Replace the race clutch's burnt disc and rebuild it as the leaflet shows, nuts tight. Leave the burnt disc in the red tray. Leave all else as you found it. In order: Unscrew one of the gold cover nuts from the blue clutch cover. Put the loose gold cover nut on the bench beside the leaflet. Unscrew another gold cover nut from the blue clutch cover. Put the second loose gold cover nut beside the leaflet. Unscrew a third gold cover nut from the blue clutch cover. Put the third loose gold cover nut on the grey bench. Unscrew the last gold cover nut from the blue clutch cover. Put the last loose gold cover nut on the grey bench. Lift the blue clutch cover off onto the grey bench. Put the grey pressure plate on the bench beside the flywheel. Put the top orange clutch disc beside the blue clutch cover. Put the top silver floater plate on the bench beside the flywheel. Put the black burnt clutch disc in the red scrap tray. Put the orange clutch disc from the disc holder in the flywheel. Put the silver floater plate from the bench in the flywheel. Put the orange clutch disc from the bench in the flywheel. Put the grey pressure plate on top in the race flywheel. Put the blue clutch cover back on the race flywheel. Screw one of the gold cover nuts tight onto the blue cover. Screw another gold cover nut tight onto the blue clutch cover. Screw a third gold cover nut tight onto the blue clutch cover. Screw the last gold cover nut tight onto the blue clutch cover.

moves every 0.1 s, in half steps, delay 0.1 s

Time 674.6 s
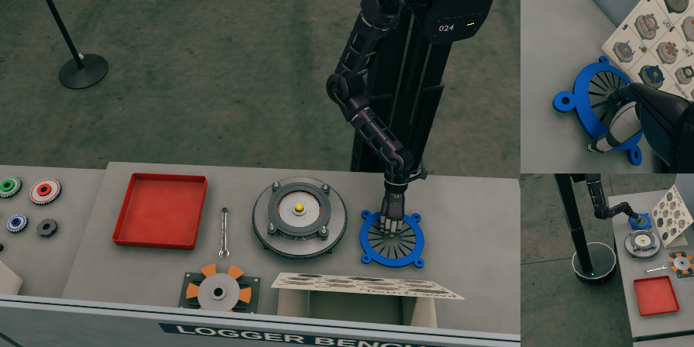C555 R575826432499600506487505401074t513498604i518580605m503589604r490581602l477581589e541755504

R501486502m500496501
R503472501m500496501
R501456502m500494500
R503456501
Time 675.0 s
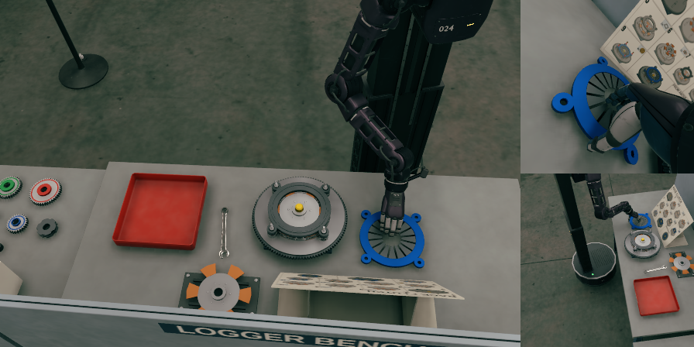C555 R575822432499600506487506401072t513498604i518580605m503585606r490581602l477581589e539755504

R502474499
hold
hold
hold
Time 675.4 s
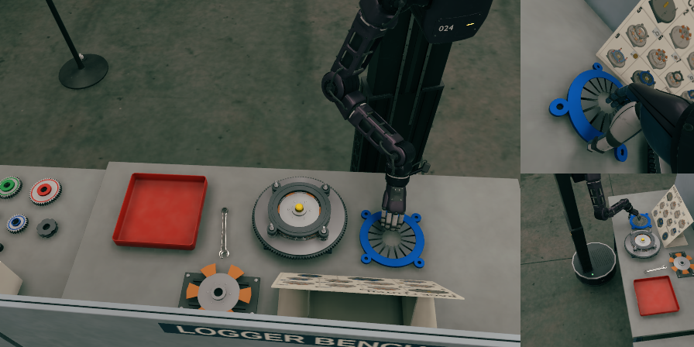C555 R575818432499600507486506401070t513498604i518580605m503581605r490581602l477581589e538754505

R502470499
R503442501
R500426504e470488501
R496432512500502500500e472488504
